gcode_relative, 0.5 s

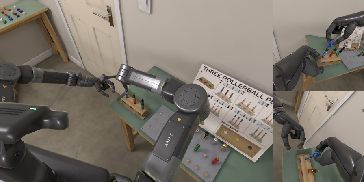R 565 5 148, 2 1 -100, 92 39 3, 10, tips 15 35 124, 23 59 125, 6 60 125, -10 43 56, -22 42 51. L 535 91 81, -34 -75 -57, -91 42 -1, 29, tips 15 -25 125, 24 -69 126, 6 -69 126, -10 -40 66, -21 -39 59. Base. Camera 17 -259 868, 57 21 -79, 29 -96 -5

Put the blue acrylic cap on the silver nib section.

T1 G91 G1 X-0.6 Y0.1 Z-27.4 A0.0 B0.0 C0.0 S0.0
T2 G91 G1 X0.0 Y0.0 Z0.0 A0.0 B0.0 C0.0 S30.0
